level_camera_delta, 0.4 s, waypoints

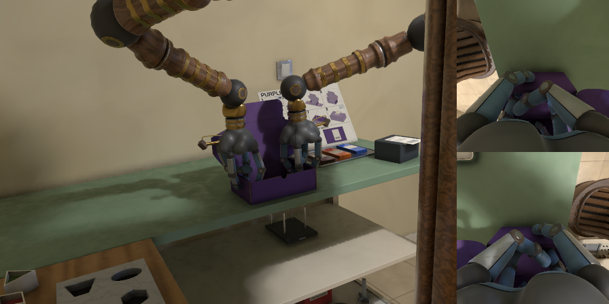R 220 408 1219, 10 99 4, -37 8 -92, 0, tips 0 29 120, 9 2 178, 1 30 180, -27 2 179. L 0 400 1126, -1 100 0, -93 -1 38, 0, tips 0 -35 122, 8 1 178, -1 -45 182, -44 -1 184. Base. Camera 1299, -2 25 97, 100 9 0

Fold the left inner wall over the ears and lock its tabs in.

R500502500500500500500t500514496i494493498m497488496r501491498 L498502499499499501500t500500499i495496499m502511498r516503495 B500500500
